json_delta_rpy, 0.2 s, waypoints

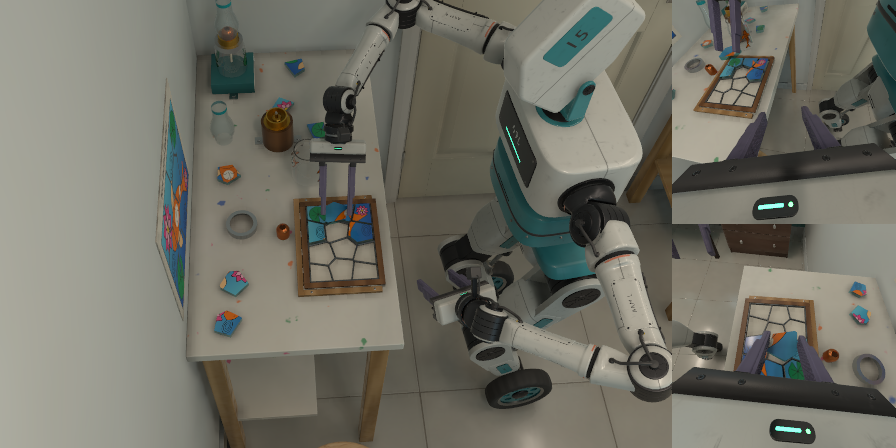R 525 -47 906, 13 64 -76, 98 -21 0, 50. L 338 183 907, 13 -75 -65, -99 -17 0, 65. Base. Camera 737 962 2433, -11 -53 -84, -98 18 2

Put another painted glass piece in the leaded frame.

{"right": {"position": {"x": -1.8, "y": 2.2, "z": -34.2}, "rotation": {"roll": 0.2, "pitch": -0.3, "yaw": 5.2}, "grip": 0.32}, "left": {"position": {"x": -0.1, "y": -0.1, "z": 0.1}}, "base": {"forward": -0.2, "left": 0.0, "turn_left": 0.0}}
